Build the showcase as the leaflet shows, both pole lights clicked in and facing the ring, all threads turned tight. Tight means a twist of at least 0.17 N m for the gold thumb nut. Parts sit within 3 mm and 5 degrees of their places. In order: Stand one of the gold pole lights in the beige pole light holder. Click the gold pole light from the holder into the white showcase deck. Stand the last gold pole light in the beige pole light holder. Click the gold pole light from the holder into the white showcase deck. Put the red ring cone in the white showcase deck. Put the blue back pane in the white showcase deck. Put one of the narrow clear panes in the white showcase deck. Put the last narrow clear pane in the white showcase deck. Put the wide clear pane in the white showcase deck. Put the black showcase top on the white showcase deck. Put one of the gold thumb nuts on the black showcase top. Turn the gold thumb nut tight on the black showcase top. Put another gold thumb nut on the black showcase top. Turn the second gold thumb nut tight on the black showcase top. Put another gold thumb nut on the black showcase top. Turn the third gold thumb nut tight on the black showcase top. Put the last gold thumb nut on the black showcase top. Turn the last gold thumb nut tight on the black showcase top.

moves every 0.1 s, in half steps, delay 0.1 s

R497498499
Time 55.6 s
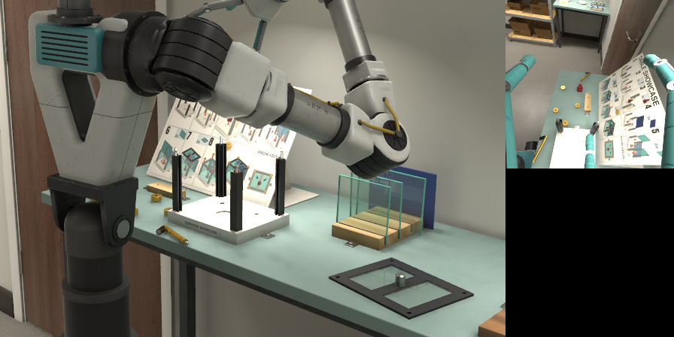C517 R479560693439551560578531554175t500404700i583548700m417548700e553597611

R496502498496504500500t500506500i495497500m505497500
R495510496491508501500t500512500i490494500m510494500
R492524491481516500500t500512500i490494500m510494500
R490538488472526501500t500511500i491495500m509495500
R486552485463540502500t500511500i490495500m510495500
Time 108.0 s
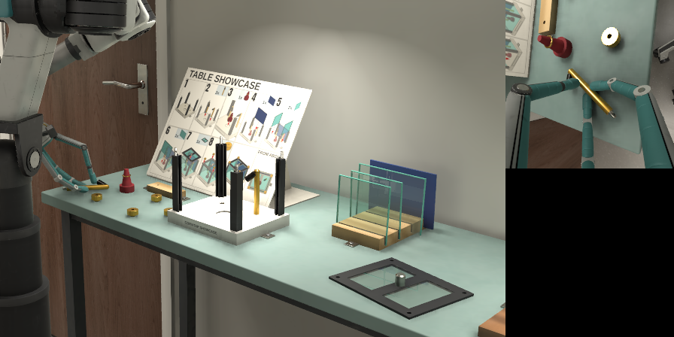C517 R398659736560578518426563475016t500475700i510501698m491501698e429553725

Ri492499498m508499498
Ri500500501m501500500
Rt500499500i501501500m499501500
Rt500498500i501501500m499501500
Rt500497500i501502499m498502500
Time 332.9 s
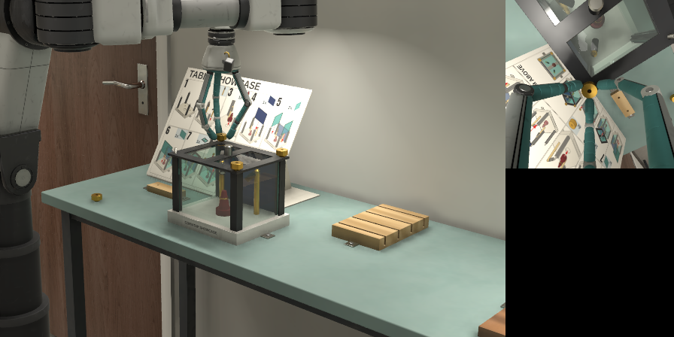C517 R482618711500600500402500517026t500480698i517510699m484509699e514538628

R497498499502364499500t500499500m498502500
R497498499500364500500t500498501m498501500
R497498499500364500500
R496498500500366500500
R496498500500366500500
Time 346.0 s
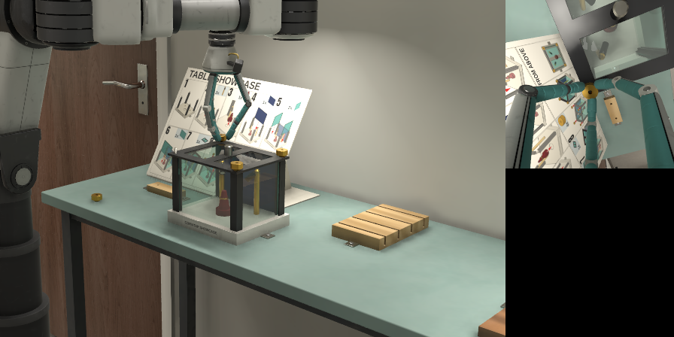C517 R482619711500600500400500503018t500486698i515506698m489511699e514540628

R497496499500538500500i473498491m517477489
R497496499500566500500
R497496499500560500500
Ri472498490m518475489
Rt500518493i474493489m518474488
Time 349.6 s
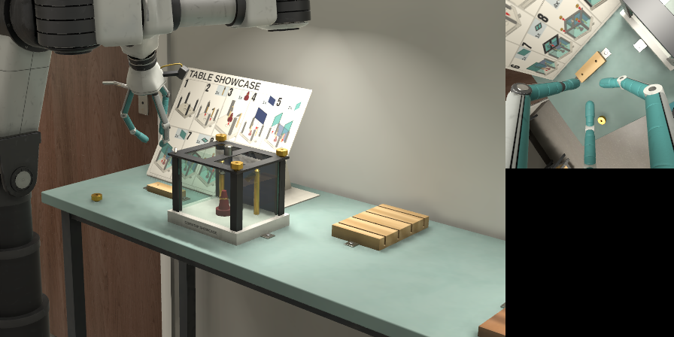C517 R440623715507590543475543413035t500476699i521512700m479512699e508536639

R398572515465392463500e424498607
R402574517457392470500
R406572517456396478500
R413568515458402486500
R425558512464414492500
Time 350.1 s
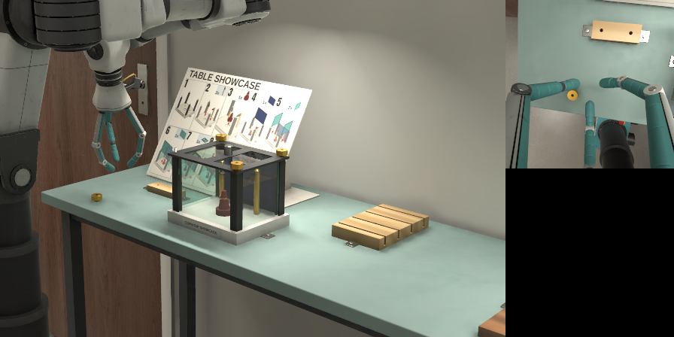C517 R421639717503598520549516414035t500476699i521512700m479512699e493537659

R435548510470428498500
R453536508478446499500
R465524505485460502500
R481512503
R491504501497490502500
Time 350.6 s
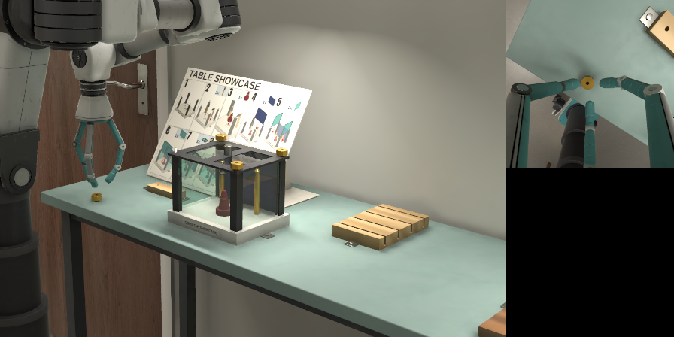C517 R409649718500600500583500444035t500476699i521512700m479512699e478546670

R496500500
hold
hold
R497518499
R498536501501500497500
R498548501
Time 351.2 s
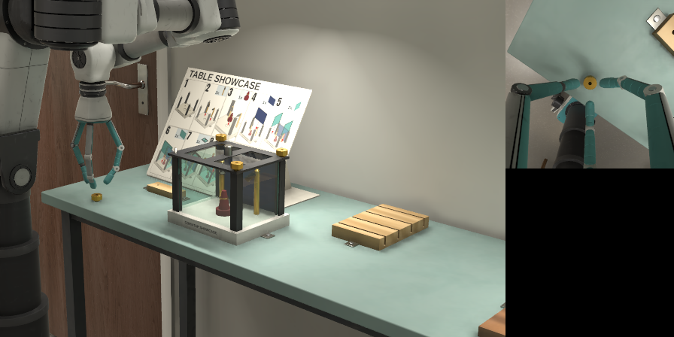C517 R408649718499600500584500445035t500476699i521512700m479512699e478547670

R497542502
R497528499
hold
hold
hold
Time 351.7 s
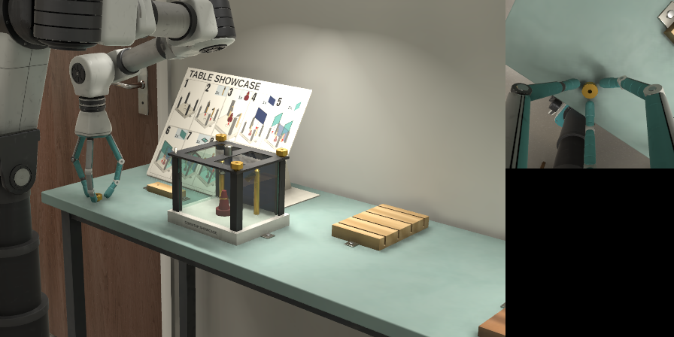C517 R408657718501600500584500446035t500476699i521512700m479512699e476552671

Rt500502500i497499500m502499500
Rt500505500i495498500m503498500
Ri495497500m503498500
Rt500505500i496497500m503498500
Rt500504500i497498500m503498500
Rm503498500
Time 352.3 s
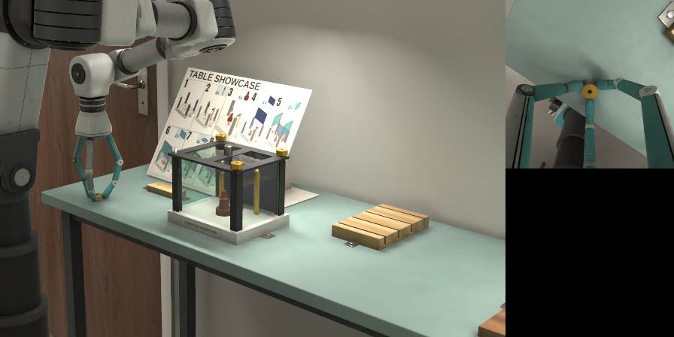C517 R409657718501600500584500445023t500483699i515509700m484510699e476552671

Rt500503499i494497498m504497499
Rt500508497i488493495m510494496
R498496501t500511496i485491494m513492495
R498480501t500511496m514492494
R497460499t500511496i484491494m516491494
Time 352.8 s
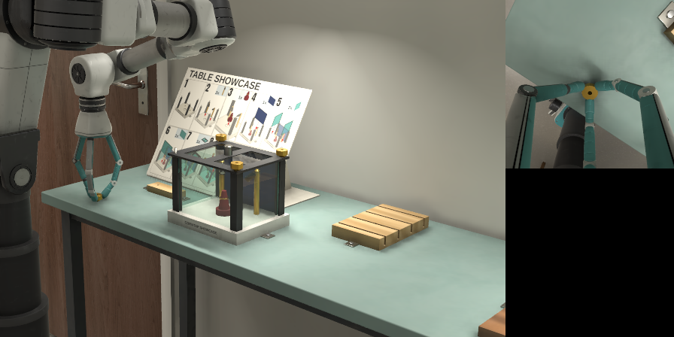C517 R409657718501600500584500445018t500485698i513508699m485508699e476551671

R497450499t500512496i483490493m517490493
R497454499i482490493m518490493
R497470499t500513495i481490492
Rm519489492
Ri480489492
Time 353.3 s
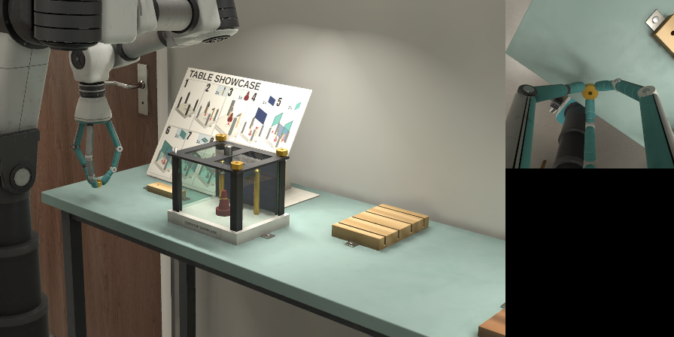C517 R409649718501600500584500445018t500486698i513507699m486509699e478547670

Rt500513496m520488492
Ri479489491m520488491
R499496498500498500500t500514495i478488491m521487491
R506482494500490500500t500515495m522487491
R514464489500476500500i477488490m522487490
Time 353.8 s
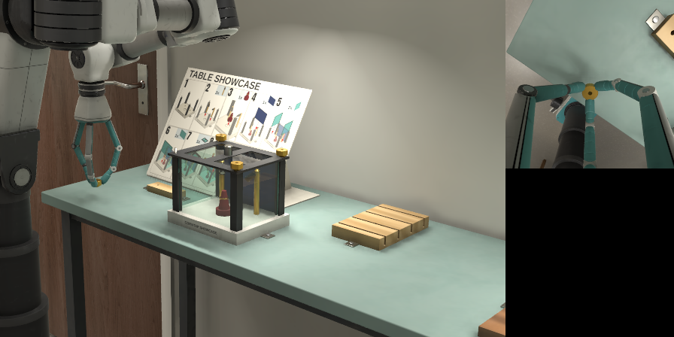C517 R409648718500600500585500447018t500486698i513507699m486509698e478546670

R529450479500456500500t500516495m523487490
R545440469500436500500i476488490
R559432458500416500500t500516494m524486489
R569424452500400500500i476488489
R577422446500388500500
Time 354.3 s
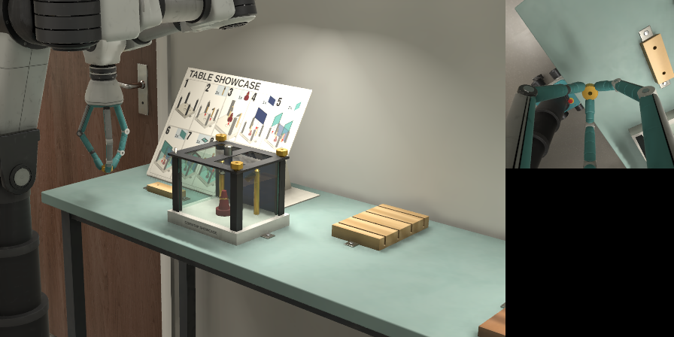C517 R419635711500600501600500495017t500486698i513507699m486509698e490537662

R581422444500382500500e575448420
R581428441499380498500e571452415
R581434441499378498500e567460411
R581444441499378498500e563472406
R582450443499378498500e560478400
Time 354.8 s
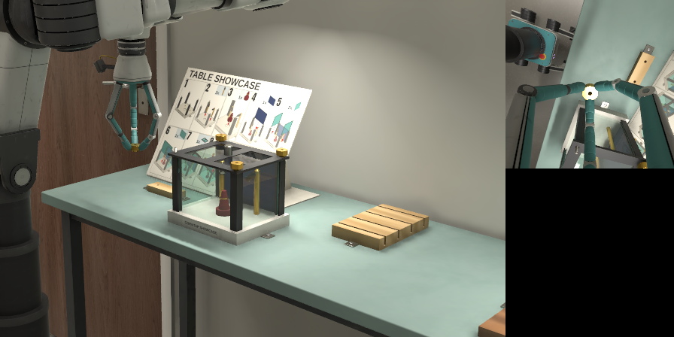C517 R438620698500600501566499575017t500486698i512507699m485509698e505527642

R579458445499382498500
R576462447499388498500
R565470454499400498500
R554478461499416498500
R538488471499436498500
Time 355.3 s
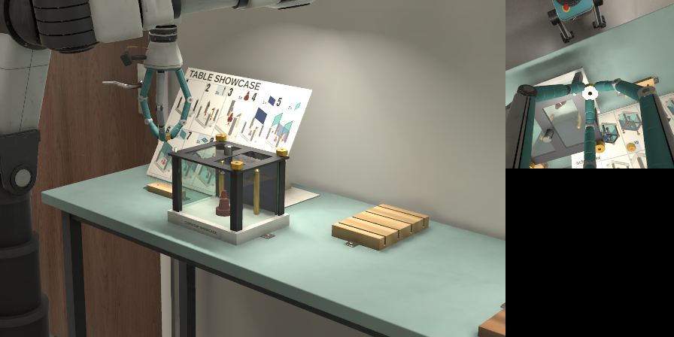C517 R454613687499600501491499600017t500486698i512507699m485509698e515526623

R526494481499456498500
R512498490499474498500
hold
R499498498
Re501496494
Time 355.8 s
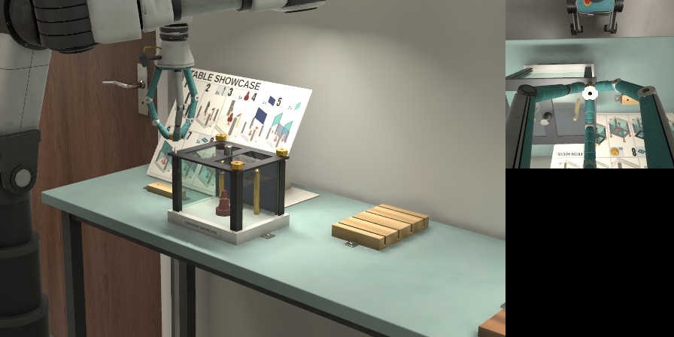C517 R458612684500600501470499596017t500486698i512507699m485509698e516526618

hold
Rt500515495i475489490m525486489
R496500500
R496508500
R496518500
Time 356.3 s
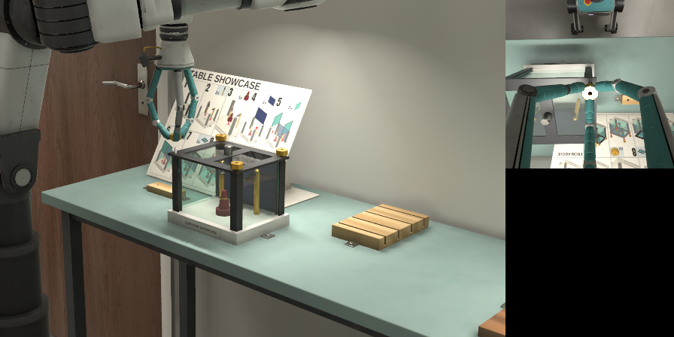C517 R458613684500600501471499596017t500486698i512508699m485509698e516526619

R497524499
R497522499
R497514499
R497506499502500499500
hold
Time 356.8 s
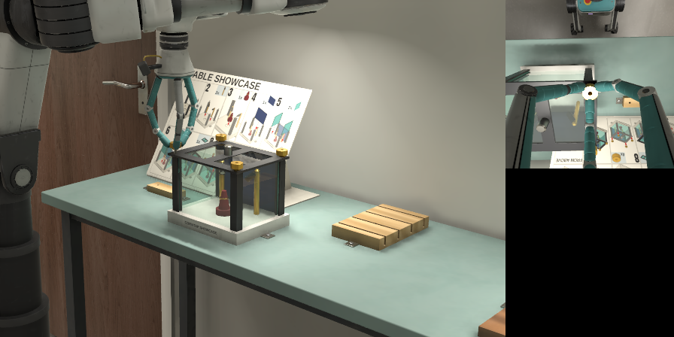C517 R458617684500600501471499596017t500486698i512508699m485509698e516528619

hold
hold
R496500500
R496504500500508500500
R496506500500548500500
R496504500500596500500e502500496
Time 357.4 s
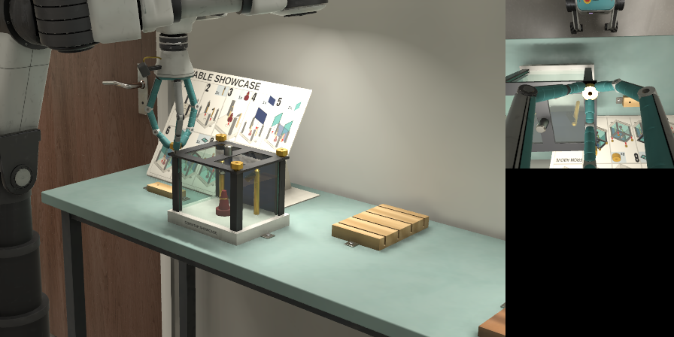C517 R458617684500600501472499596017t500486698i512508699m485509698e517528619

R495500503500628500500
R495500503500640500500e500492500
R495500503500644500500
R495500503500644500500
R498500504500644500500e500500500
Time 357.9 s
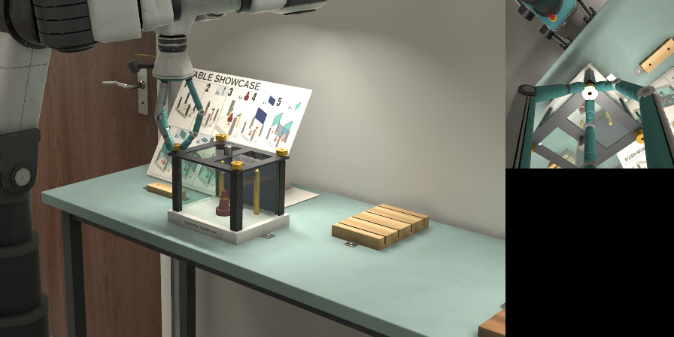C517 R458618685501600501564499576017t500486698i512507699m486509698e516527621

R498500504500644500500
R498500504500644500500e498494501
R498500504500646500500
R499500503500646500500
R499500503500644500500e501496494
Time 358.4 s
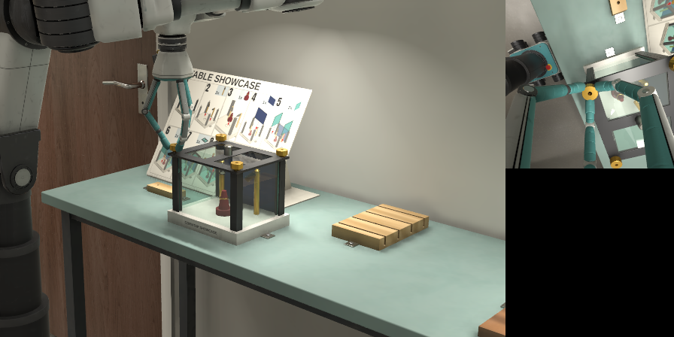C517 R458618685501600499597499478017t500486698i512508699m485509698e515526622

R499500503500644500500
R499500503500644500500
R500500500500644500500e504494488
R500500500500644500500t499514496i475489489m525485488
R500498500500644500500
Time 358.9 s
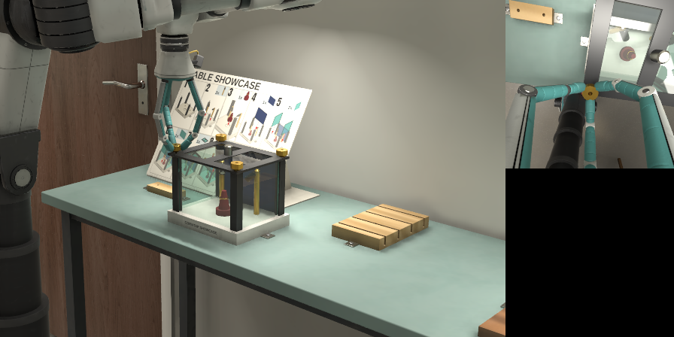C517 R459618685500600499525499403017t500486698i512508699m486509698e515525621

R499498498500646500500
R499500498500646500500e505494485
R499500498500644500500
R497498499499644498500t499513496i475490490m524486489
R496498498499644498500e502492492
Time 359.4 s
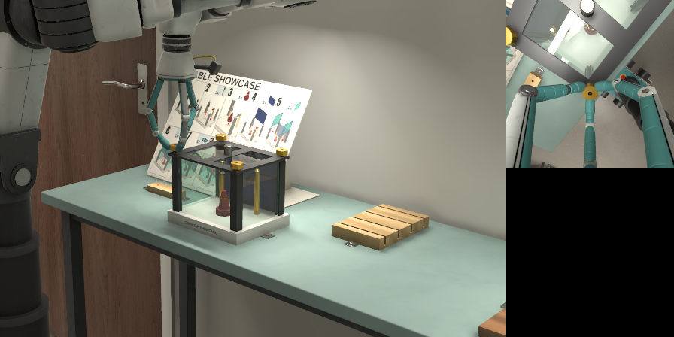C517 R459618685498600500426499433017t500486698i513508699m486509698e516524620

R496498498500644500500
R496498498500644500500e502490489
R494500499500644500500t499513496i476491490m523486489
R494500499498636501500
R496498500498596501500e500492496
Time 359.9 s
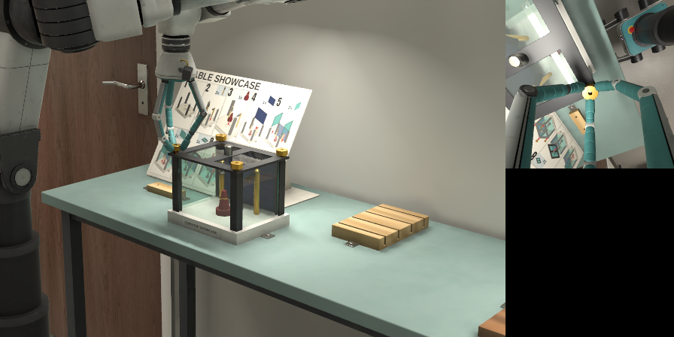C517 R459618684499600501406499535018t500486698i513508699m486509698e515522619

R497498499500550500500
hold
hold
hold
R498498501500496500500t499510497i482493494m517490493
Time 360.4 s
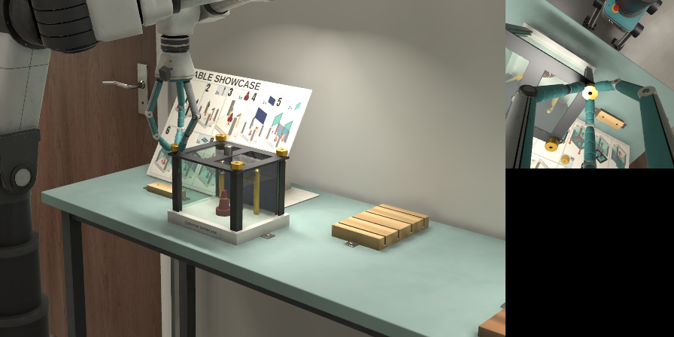C517 R459618684499600501422499563018t500486698i513508699m486509698e515520619

R498496501500486500500t500503499i494498498m506497498
R498496501500446500500t500499500i501500500m499500500
R497496502500402500500t500499500i501500500m499501500
R498496504499370498500t500498500i501500500m499501500
R498496504501358497500t500498500i502500500m499501500e503510498
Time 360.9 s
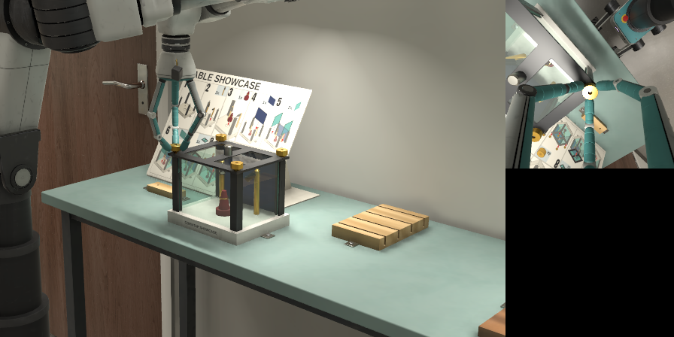C517 R459618684499600500402499519023t500483699i515509699m483509699e515522619

R497498502502354499500t500497500i502501500m498502500
R496498500502354499500i502500499m499501500e502506496
R496498500502354499500i501500499m501500500
R496498500501354497500t500498500i502501500m500499500
R494498499501354497500m499500501e504508495
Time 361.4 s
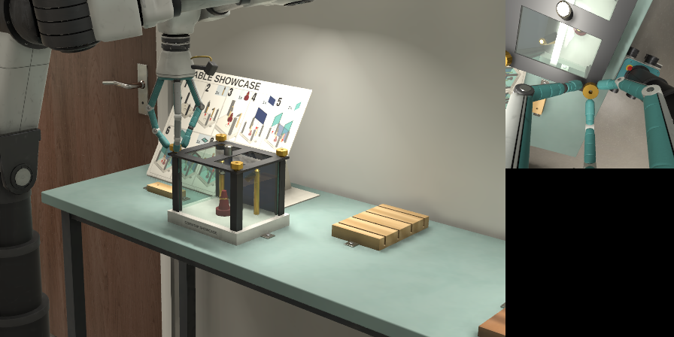C517 R459617685499600500430500428027t500480699i517510699m483510699e516523620

R496498500502354499500t500498501i502501501m498501501
R496498500500354500500e505504492
R497498499500354500500
R497498499500354500500
R497498499500354500500e503506493
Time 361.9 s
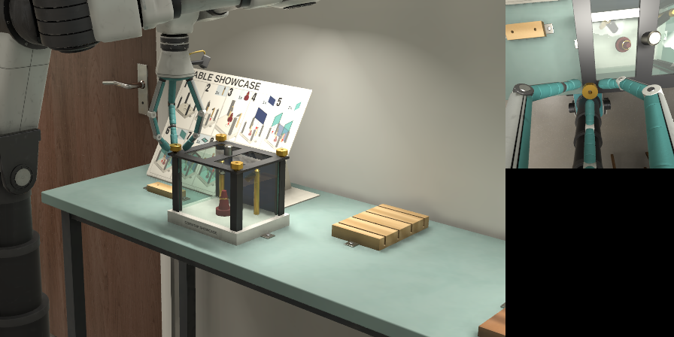C517 R459617685500600500543500410031t500478700i519511700m481511699e516525620

R497498499500354500500
R497498499502354499500
R496498500500354500500
R497498499500354500500e503504493
R497498499500354500500
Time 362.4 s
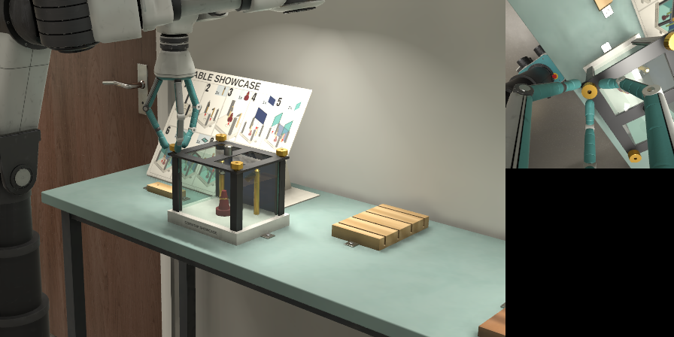C517 R459617685500600500600500498031t500478700i519511700m481511699e516527620

R497498499500354500500
R496498500501354502500
R497498499500354500500e503506493
R497498499500354500500
R497498499502354499500
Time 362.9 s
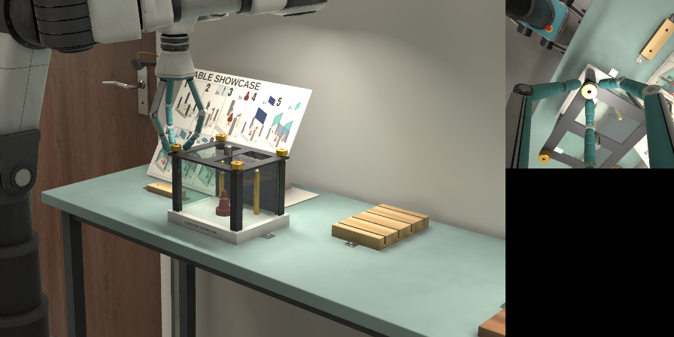C517 R459617685500600500556500583031t500478700i519511700m481511699e516528620

R496498500500354500500e505508492
R497498499500362500500
R498498501500404500500
R496498500500450500500
hold
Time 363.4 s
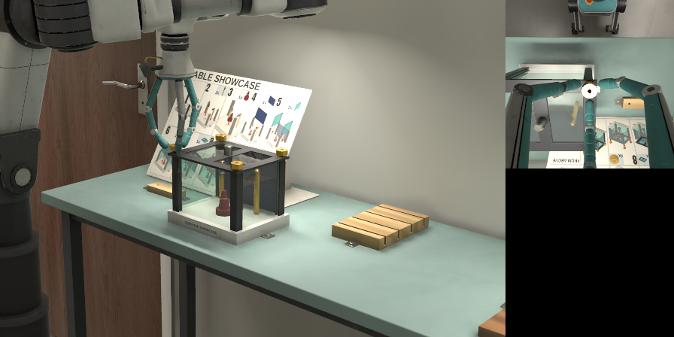C517 R459617685500600500463500593031t500478700i519511700m481511699e516529620

hold
R497498499
Rt500503500i497498500m502499500
R497498499500502500500t500506500i495497500m504498500
R497498499500504500500m504498500
R497500499500508500500t500501500i499499500m501499500
